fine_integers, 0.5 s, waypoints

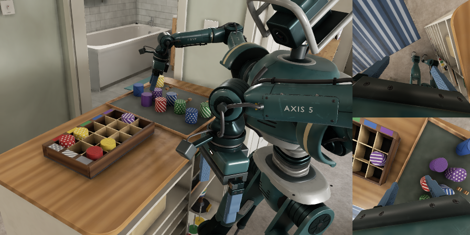R 298 -564 162, 25 -6 -97, -22 -97 0, 72. L 370 259 252, 0 0 -100, 0 -100 0, 110. Base. Camera 609 661 659, -30 -84 -46, -95 31 6
29794,-56405,16239,30658,-3468,3940,7160,37012,25921,25197,31414,17,1,11000,0,0,0

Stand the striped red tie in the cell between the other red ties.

24260,-60674,11181,30650,-3472,3874,7160,37016,25923,25199,31418,15,9,11000,2,6,1
